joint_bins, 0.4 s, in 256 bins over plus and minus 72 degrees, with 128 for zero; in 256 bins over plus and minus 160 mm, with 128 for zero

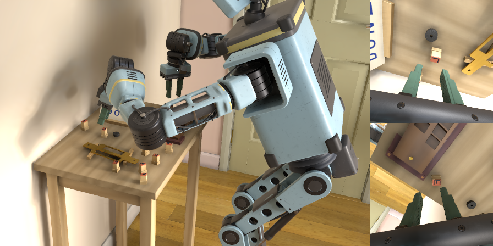R joints 93 23 -67 117 -108 110 126, 413 -65 77, 3 2 -100, 65 76 4, 34. L joints 92 40 -61 104 -123 95 -120, 572 217 71, 31 2 -95, -10 99 -1, 34. Torso joints 379. Base. Camera -129 1587 863, 25 -85 -46, -95 -31 5

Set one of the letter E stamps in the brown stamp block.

150 114 97 120 127 130 164 78 128 128 128 128 128 128 128 79 128 128 128 128
